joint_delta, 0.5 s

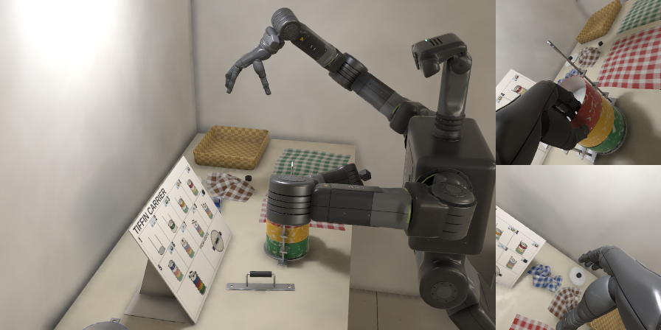R joints 113 44 -71 84 -102 97 -142, 538 -254 455, 0 0 -100, 100 0 0, 96, tips 15 -12 123, 21 106 124, 4 106 125, -13 107 122, -28 104 102. L joints 97 13 -107 130 32 -71 90, 332 -93 152, 19 -11 -98, -72 66 -22, 12, tips 16 -33 124, 21 -62 126, 4 -58 124, -13 -57 122, -27 -61 109. Torso joints 299. Base. Camera 243 1237 954, 18 -88 -44, -98 -20 0

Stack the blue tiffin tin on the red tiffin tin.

L500500500500500500500533t500515500i500485500m500481501r500480500l499481500 B500500500
